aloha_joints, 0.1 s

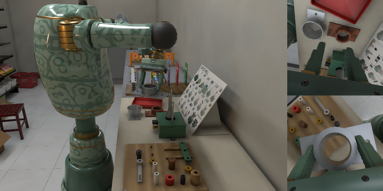R joints 95 20 -101 112 152 -134 80, 313 -130 1103, -23 -44 -87, -89 47 0, 70. L joints 58 83 -64 125 121 -90 -24, 333 325 1081, 0 -27 -96, 100 2 0, 36. Torso joints 452. Base. Camera 242 -1132 1431, 4 94 -34, 100 -4 0
[1.018, 1.451, -1.116, 2.181, 2.108, -1.564, -0.411, 0.32, 1.655, 0.350, -1.771, 1.951, 2.651, -2.331, 1.388, 0.63, 0.452, 0.000, 0.000, 0.000]

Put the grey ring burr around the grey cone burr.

[1.018, 1.453, -1.115, 2.181, 2.108, -1.563, -0.412, 0.32, 1.683, 0.254, -1.795, 1.973, 2.588, -2.353, 1.206, 0.54, 0.452, 0.000, 0.000, 0.000]
